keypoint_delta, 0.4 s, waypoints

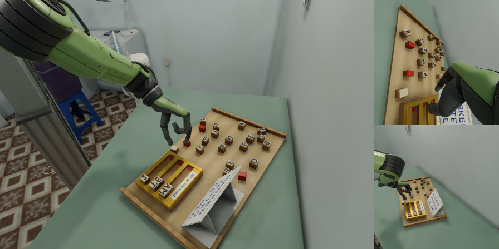R -64 447 459, 1 86 -51, 99 6 13, 18, tips 15 23 124, 15 70 125, 6 43 74, -10 40 66. Base. Camera 1361, -5 64 76, 100 8 0

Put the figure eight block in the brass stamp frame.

R535511532552503503532505531t500500500i500500500m500501501r500500500
